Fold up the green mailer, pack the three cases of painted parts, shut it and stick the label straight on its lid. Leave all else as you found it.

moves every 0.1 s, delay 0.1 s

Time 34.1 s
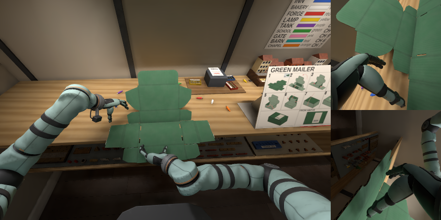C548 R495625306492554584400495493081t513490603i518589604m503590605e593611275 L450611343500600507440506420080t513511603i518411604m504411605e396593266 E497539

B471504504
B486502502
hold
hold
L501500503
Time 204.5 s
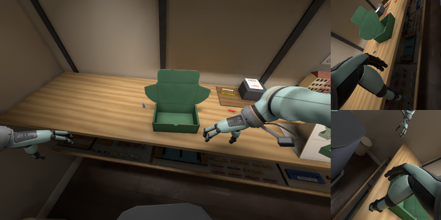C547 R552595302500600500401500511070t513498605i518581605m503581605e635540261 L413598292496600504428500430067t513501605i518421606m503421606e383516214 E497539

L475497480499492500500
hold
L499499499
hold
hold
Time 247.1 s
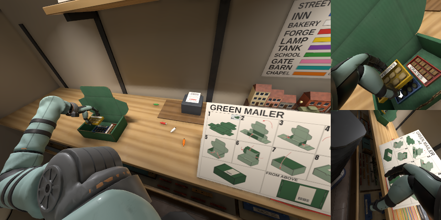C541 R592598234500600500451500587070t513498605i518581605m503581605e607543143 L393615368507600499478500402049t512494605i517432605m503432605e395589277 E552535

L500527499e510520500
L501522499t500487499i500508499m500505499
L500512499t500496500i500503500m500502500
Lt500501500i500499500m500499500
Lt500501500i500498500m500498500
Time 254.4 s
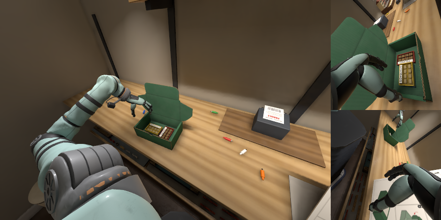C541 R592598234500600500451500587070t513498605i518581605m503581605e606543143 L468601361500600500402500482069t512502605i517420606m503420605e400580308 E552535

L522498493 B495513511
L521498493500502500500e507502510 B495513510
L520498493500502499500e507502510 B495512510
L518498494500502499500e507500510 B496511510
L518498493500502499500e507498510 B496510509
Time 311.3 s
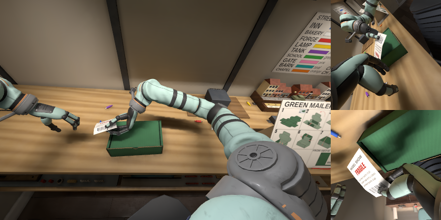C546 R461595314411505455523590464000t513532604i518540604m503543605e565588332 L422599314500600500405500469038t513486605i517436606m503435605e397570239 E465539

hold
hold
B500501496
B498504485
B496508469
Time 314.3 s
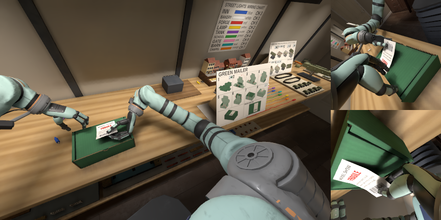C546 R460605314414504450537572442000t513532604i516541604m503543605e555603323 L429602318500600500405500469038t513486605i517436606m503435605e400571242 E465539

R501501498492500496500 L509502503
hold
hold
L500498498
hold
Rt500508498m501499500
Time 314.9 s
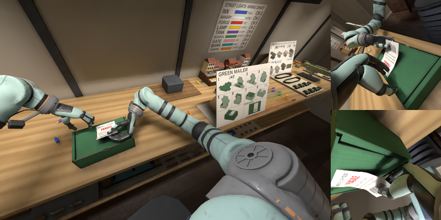C546 R460606314414503450540564435000t513532604i516541604m503543605e553605321 L432603319500600500405500469038t513486605i517436606m503435605e401572244 E465539

hold
R501499499 L501498500
hold
hold
hold
L513502507498500499500
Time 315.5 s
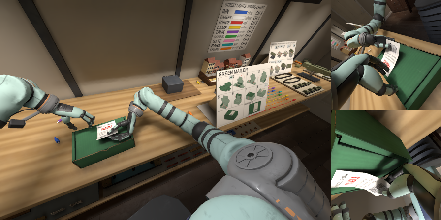C546 R460606314414503450540564435000t512532605i516541604m504544606e553605321 L432603319500600500405500469038t513486605i517436606m503435605e402572244 E465539

L526505515496500498500
L531506518495500498500
L529506517495500498500
L525508513497500498500
L520511509499500499500
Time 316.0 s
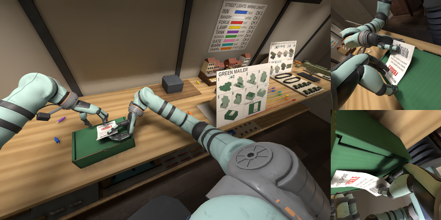C546 R460606314414503450540564435000t512532605i516541604m504544606e553605321 L444606327504600492405501469038t513486605i517436606m503435605e412571254 E465539

L511509504
L503506500
R499498499 L500504498
Rt502509497i501494497m500498499 L500505498t500499500
Rt502510497i500493497m500497499 L500506496
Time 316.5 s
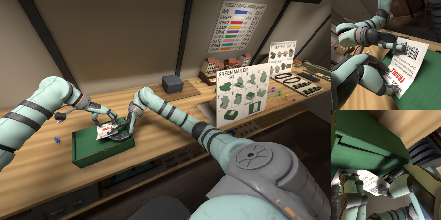C546 R460606314414503450540565435000t512532605i516540604m504544606e553605321 L449610330505599491405502469038t513487605i517436606m503436605e417572257 E465539

Rt502512495 L501506494m500499501
R500499500t501510496i499494497 L502507493
Rt501509497m500498499 L502507492t502498500
Rt501508497 Lt504498500
L501508496t506497500
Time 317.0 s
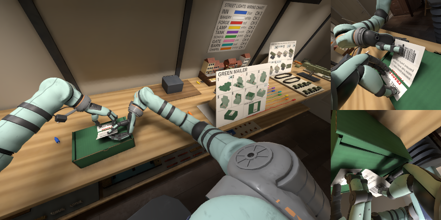C546 R460606314414503450540565435000t513533604i516541604m504543606e553605322 L450610328504600492405501469038t507487604i517436606m503436605e415574256 E465539

Lt508497500
Lm501497502
Lt510496500
L500508496
Lt509496501
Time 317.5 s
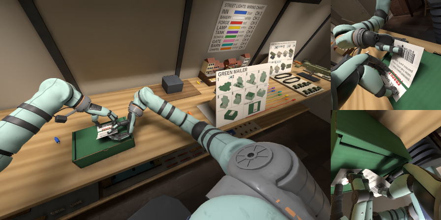C546 R460606314414503450540565435000t513532604i517541604m504543606e553605322 L450610328504600492405501470038t511487604i517436606m503437604e415574256 E465539

Lm501496503
L500508497t507497501
L499508498m501495503
Re495503497 L499509499m501495502
R499499501 L499509500
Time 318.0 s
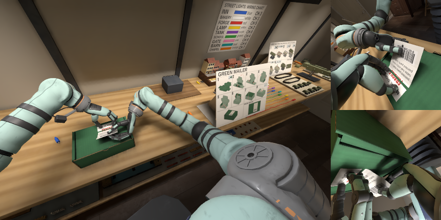C546 R460606315414503450540565435000t513532604i517541604m504543606e553605322 L450610329504600492405502470036t514485605i517436606m504437605e415574256 E465539

Re494503497 L498509501
Lt504499500m499495502
R499499501 Lm499494502
hold
Lt502500500
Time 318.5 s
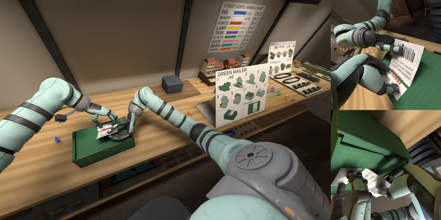C546 R460606315414503450540565435000t513532604i517541604m504543606e551607321 L449611330504600492405502470036t515484604i517436606m505436605e416573258 E465539

Lm498494502
Lt501501500
Rt501504499i500497499m500499500
R499498501t500501500i500500501m500499500 Lt500501501m497493503
Rt500499500i500501500m500501500
R499498501t500498500i500502500m500502500 Lt500501501
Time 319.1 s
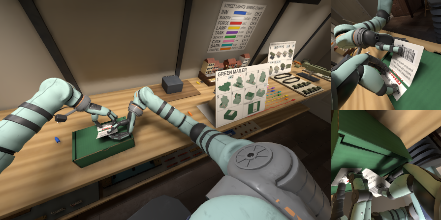C546 R460606316414503450540565435000t513532604i517541604m504543606e550606321 L449611330505600492405502470036t515485604i517436606m505436605e416574258 E465539

R499498501t500498499i500503499m500503499 Lt499501500m497493502
R499497501t500497500i500504500m500504500 Lm497493502
R499495502t500496500i500509500m500508500
R499490504i501511501m500506500 Lt498502500m498493502
R499486503i501511501 Lt498502501
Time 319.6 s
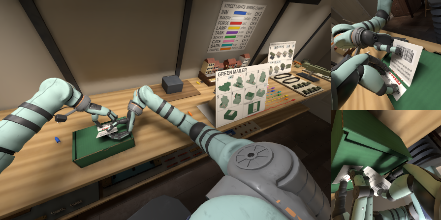C546 R459604316414503450540565435008t512528604i517547604m504549606e550605322 L449611330505600492405502470037t515485604i517436606m503435605e416574257 E465539

R500483501i501509501
R500482499i500506501 Lt496503501
R501482498i500499501m499501500 L499510499499500500500
R501481497i500496500 L499510498t494504500m499495502
R501480497
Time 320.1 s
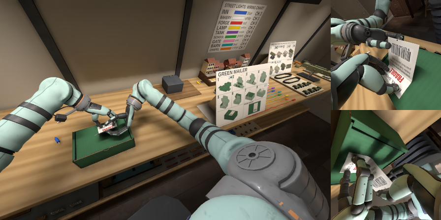C546 R459598317414504450540565435015t512526604i518557605m505552605e550602324 L450610329506599492405503470039t514486605i518434606m503434605e416573257 E465539

R500480497499500500500 Lm500497502
R499480496i498495499 Lt498499499m501499500
R500485497i498493499 Lt499491499i499507499m502505498
R500494500i499496500 L498509498t502482497i500510498m502509498
Lt503473494i500514497m502512498
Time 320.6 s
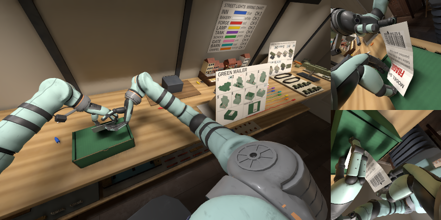C546 R459589316414503450540564435013t512526604i518552605m503553605e549598327 L449611329506600492405503469043t512488604i517436606m502428606e416574257 E465539

hold
Lt502481496i500505499
Ri500501500 Lt500499500i500497501m500502501
Lt499521505i500486503m499495504
R499499499i500502500 Li500483503m499493505
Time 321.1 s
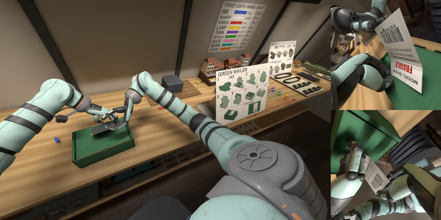C546 R459589316414503450540564435012t512526604i517550605m503553605e549598327 L450611329505600492405502470008t514466600i517449603m504441601e416574257 E465539

R499499500 Lt499519504i500482503m499491505
Lt499519502i501486501m499491504
Ri500501500 Lt499519502m500490504
Lt499521502i500502500m500488504
Lt499520501i500506499
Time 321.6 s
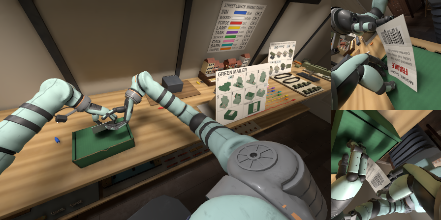C546 R459589317414503450540564435013t512526604i517552605m503553605e549598327 L450611329505600492405502470030t513478603i518428606m503441604e416574257 E465539

Lt499519500i500507499m500487503
Ri501500500 Lt499519500m500486503
R499496499 Li500502500m500486503
R500491499 Lm500485503
R500488499
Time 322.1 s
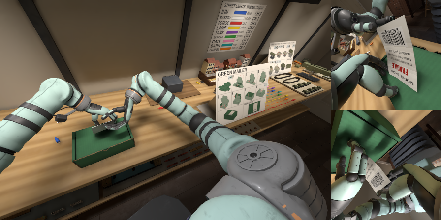C546 R459588317414503450540564435014t512526604i518552605m503553605e549598328 L449611330505600492405502469039t513489604i518435605m504438605e416574257 E465539

R500487498 Lt499511500m500486502
R500490499 Lt498509500
R499495499 Lm499487502
Ri499500500 Lt498507500
R499499500
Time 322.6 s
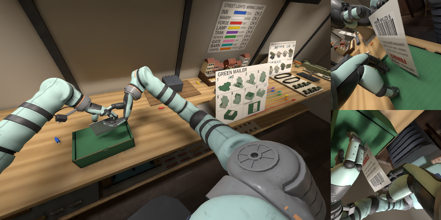C546 R459584316414503450540564435013t513526604i518552605m503553605e548595329 L449611330505600492405502469043t513490604i518436605m504433605e416574257 E465539

Lt499506501
Lt499505501m500491503
Lt499504501m500492503
R498500500
Lt499503500m500494502
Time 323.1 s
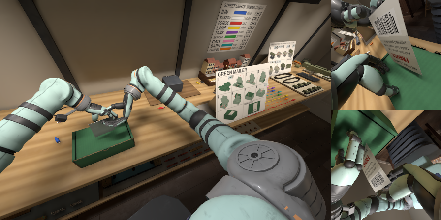C546 R459583316414503450540564435014t513526604i517552605m503553605e548595329 L449610330505600492405502469043t513489605i518436605m503432606e416573258 E465539

hold
Lt499502500m500495502
Ri501500500 Lm500496502
Lt498501499
R500499500501501500500 L495503497499499500500t498500499m500497501
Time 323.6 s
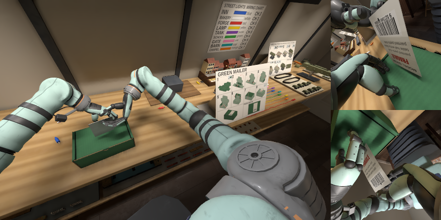C546 R459584316414503450540564435014t513526604i517552605m503553605e548595329 L449610330505600492405502469043t513489605i518436605m503432606e416574257 E465539

R500499499502504500500 L490494495500497500500t498499499m500498501
R500498498503506500500 L485487492501495500500t500498500m500501501
R501497496504506500500 L482483487503491500500t501497500m500505499
R501497496504505500500 L479486482505488500500m500505498
R500498498503505500500i499500500 L476491479506486500500t501498500
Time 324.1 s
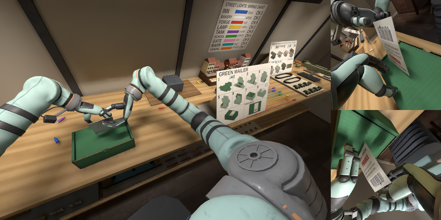C546 R459583315410505457535567435014t513526604i518552605m503553605e551596327 L444606326506600495408503461042t511488604i518436605m504431607e409573250 E465539

R498499502503504501500 L473493479506485499500m500502499
R497501505504503501500 L473494481506484499500m500501500
R495502509504502501500 L481496486504488499500
R493502512504500502500 L492498493
R493502513504500502500
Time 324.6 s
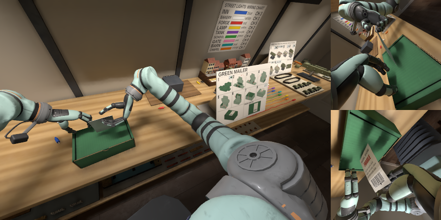C546 R458584319407507463530572437014t513526604i517552605m503553605e551597327 L431603317506600508421509439038t512486604i518436605m504435605e395577232 E465539

R494502514505500502500
R496501510504500502500
R498500503
hold
Ri501500500
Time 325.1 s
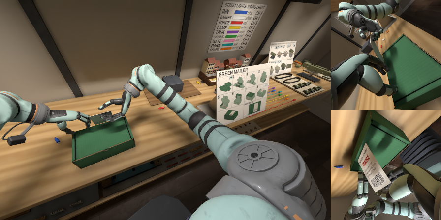C546 R455585324407506463528577442014t513526604i517552605m503553605e548596328 L431603317506600507422509439038t512486604i518436605m504435605e395577232 E465539

hold
hold
hold
R501498498
R502498498 L500499500
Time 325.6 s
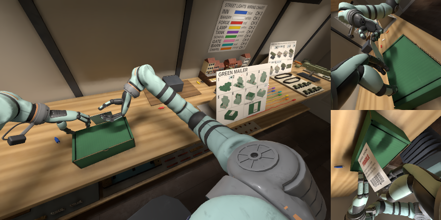C546 R455585324407506463528577442014t513526604i518552605m503553605e548596328 L431603317506600507422509439038t512486604i518436605m504435605e395577232 E465539

hold
Ri499500500 L501499499
R500499499
hold
hold
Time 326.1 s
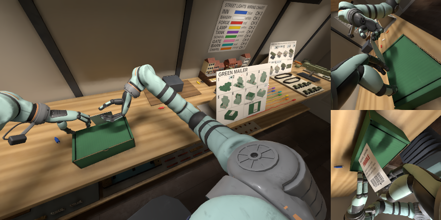C546 R455585324407506463528577442014t513526604i518552605m503553605e548596328 L431603317506600507422509439038t512486604i518436605m504435605e395578232 E465539

hold
hold
hold
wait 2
Ri501499500
hold
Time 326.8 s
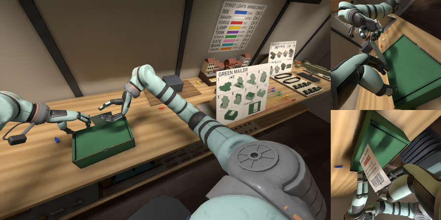C546 R455585324407506463528577442014t513526604i517552605m503553605e548596328 L431603317506600507422509439038t512486604i518436605m504435605e395578232 E465539

hold
hold
hold
hold
Ri499501500
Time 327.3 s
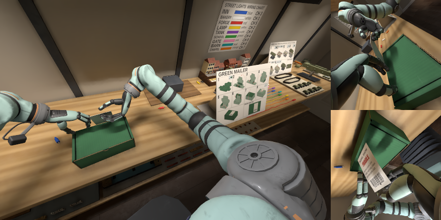C546 R455585324407506463528577442013t513526604i518551605m503553605e548596328 L431603317506600507422509439038t512486604i518436605m504435605e395578232 E465539

hold
hold
hold
hold
hold
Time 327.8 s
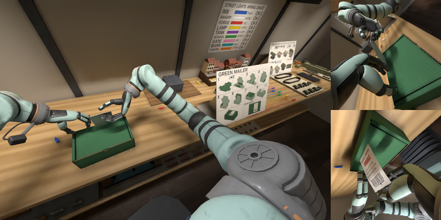C546 R455585324407506463528577442014t513526604i517552605m503553605e548596328 L431603317506600507422509439038t512486604i518436605m504435605e395578232 E465539

hold
hold
hold
Ri501500500
hold
hold
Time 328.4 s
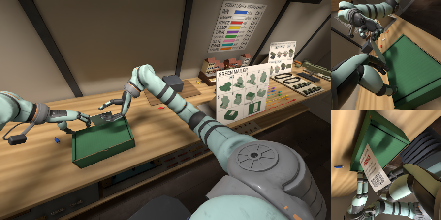C546 R455585324407506463528577442014t513526604i518552605m503553605e548596328 L431603317506600507422509439038t512486604i518436605m504435605e395578232 E465539

hold
hold
hold
hold
Ri499500500
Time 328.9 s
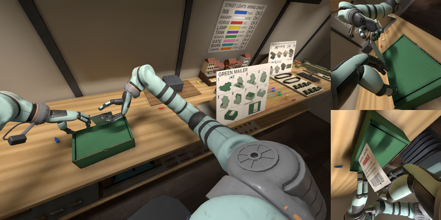C546 R455585324407506463528577442014t513526604i518552605m503553605e548596328 L431603317506600507422509439038t512486604i518436605m504435605e395578232 E465539

hold
hold
hold
hold
hold
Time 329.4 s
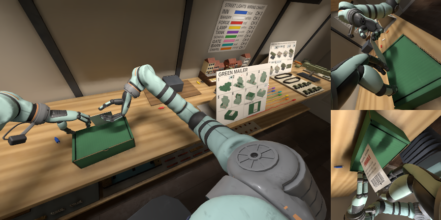C546 R455585324407506463528577442014t513526604i517552605m503553605e548596328 L431603317506600507422509439038t512486604i518436605m504435605e395578232 E465539

hold
hold
hold
Ri501499500
hold
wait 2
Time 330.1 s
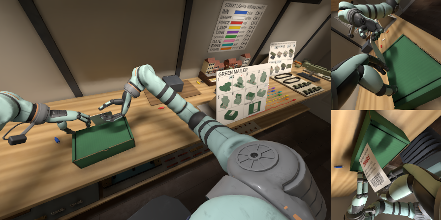C546 R455585324407506463528577442013t513526604i518552605m503553605e548596328 L431603317506600507422509439038t512486604i518436605m504435605e395578232 E465539

hold
hold
hold
Ri499501500
hold
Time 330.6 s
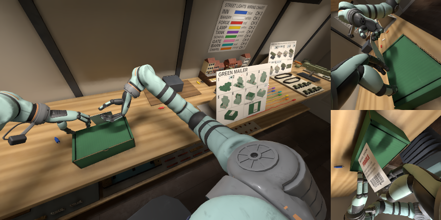C546 R455585324407506463528577442013t513526604i518551605m503553605e548596328 L431603317506600507422509439038t512486604i518436605m504435605e395578232 E465539

hold
hold
hold
hold
hold
